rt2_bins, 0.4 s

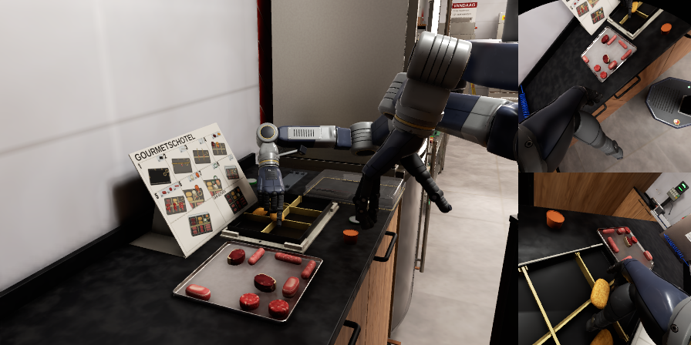R 458 -341 44, 0 0 -100, 0 100 0, 71, tips 15 -12 123, 15 105 124, 6 44 75, -10 41 66, -22 39 59. L 303 185 272, -30 22 -93, -76 53 37, 96, tips 15 12 123, 21 -106 124, 4 -106 125, -13 -107 122, -28 -104 102. Base. Camera 567 792 549, -5 -95 -31, -100 6 -3

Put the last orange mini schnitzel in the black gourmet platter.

0 127 127 127 130 128 132 104 128 136 129 128 120 129 128 128 128 128 128 128 128 128 128 128 128 128 128 128 128 0 128 128 128 128 128 128 128 128 128 128 128 128 128 128 128 128 128 128
